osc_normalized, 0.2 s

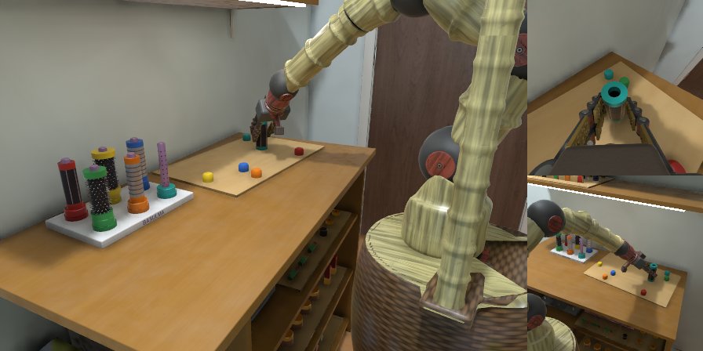R 663 -210 64, 62 -43 -66, -57 -82 0, 38. Camera -102 790 390, 57 -74 -36, -80 -60 -1

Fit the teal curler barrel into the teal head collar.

[-0.023, 0.044, 0.038, 0.000, 0.002, 0.014, 0.60]
